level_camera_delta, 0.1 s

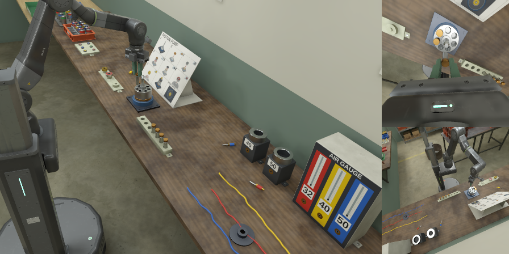R -210 717 1428, 0 100 -1, 88 -1 -47, 19. Base. Camera 911, 5 58 81, 100 -8 0

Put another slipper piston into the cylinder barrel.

R493495518501506500481 B500500500
